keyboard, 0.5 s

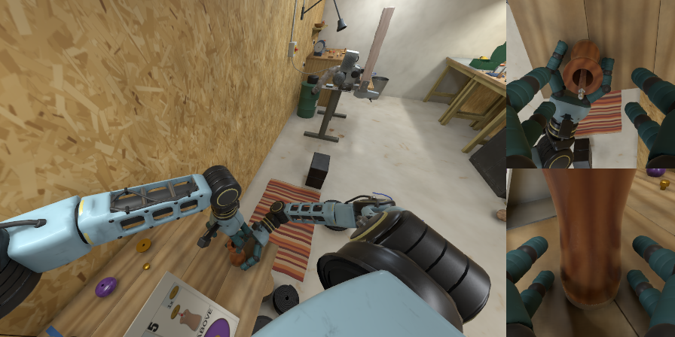R -56 635 227, -74 29 -61, -64 0 77, 75, tips 19 -46 131, 19 45 131, -19 45 132, -19 -45 131. L -68 484 226, -1 100 -1, -85 0 52, 71, tips 19 44 131, 19 -43 131, -19 -43 131, -19 43 131. Base. Camera 665, 0 68 73, 100 0 0

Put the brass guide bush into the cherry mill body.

R> d21 r7 w17 L> a70 r59 s1 k6 e18 j6
